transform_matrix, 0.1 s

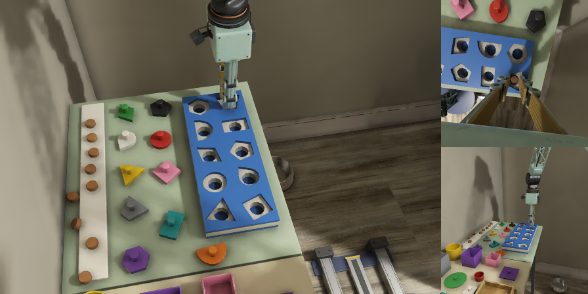R 474 -652 841, 0 0 -100, 0 -100 0, 28. Camera 639 133 1644, -11 -61 -79, -98 19 0
matrix: 1.000 -0.004 -0.001 0.474 -0.004 -1.000 0.003 -0.652 -0.001 -0.003 -1.000 0.841; gripper: 0.028

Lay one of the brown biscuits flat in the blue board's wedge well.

matrix: 1.000 -0.004 0.001 0.474 -0.004 -1.000 0.001 -0.652 0.001 -0.001 -1.000 0.841; gripper: 0.034
